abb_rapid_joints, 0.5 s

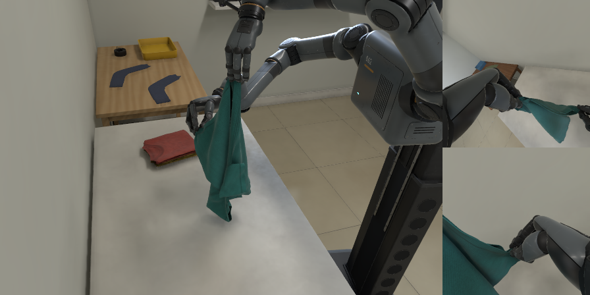R joints 42 59 -61 103 -6 -10 134, 638 -41 1105, 19 84 -51, 97 -7 23, 0, tips 15 38 124, 24 50 125, 6 48 125, -13 48 121. L joints 135 42 -103 97 111 -103 135, 541 47 1315, 1 0 -100, -39 -92 0, 0, tips 16 -41 125, 24 -54 126, 6 -51 126, -13 -48 121. Torso joints 754. Base. Camera 658 858 1671, -8 -81 -58, -100 9 2
T_ROB_R: MoveAbsJ [41.6,59.4,-61.0,102.8,-6.2,-9.9,134.0], vmax, fine, tool0;
T_ROB_R: g_MoveTo 0.0;
T_ROB_R: Set_thumb [15.1,38.3,124.1];
T_ROB_R: Set_index [23.8,50.4,124.9];
T_ROB_R: Set_middle [5.6,48.0,124.9];
T_ROB_R: Set_ring [-12.6,48.0,121.3];
T_ROB_L: MoveAbsJ [134.9,41.9,-103.0,96.9,111.0,-103.3,135.0], vmax, fine, tool0;
T_ROB_L: g_MoveTo 0.0;
T_ROB_L: Set_thumb [16.1,-40.8,124.7];
T_ROB_L: Set_index [24.0,-53.7,125.9];
T_ROB_L: Set_middle [5.6,-50.5,126.0];
T_ROB_L: Set_ring [-12.6,-47.7,121.4];
Set_torso [753.8];
Set_base [0.0,0.0,0.0];

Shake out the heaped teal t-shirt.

T_ROB_R: MoveAbsJ [64.8,68.7,-81.8,98.3,0.9,3.8,130.9], vmax, fine, tool0;
T_ROB_R: Set_thumb [18.9,61.4,114.8];
T_ROB_R: Set_index [22.8,36.7,119.0];
T_ROB_R: Set_middle [5.6,42.2,122.0];
T_ROB_R: Set_ring [-12.2,47.9,121.3];
T_ROB_L: MoveAbsJ [135.8,45.1,-101.7,103.7,109.7,-101.2,133.8], vmax, fine, tool0;
T_ROB_L: Set_thumb [19.1,-65.3,114.7];
T_ROB_L: Set_index [22.9,-39.1,119.4];
T_ROB_L: Set_middle [5.6,-41.2,121.1];
T_ROB_L: Set_ring [-12.2,-48.5,121.3];
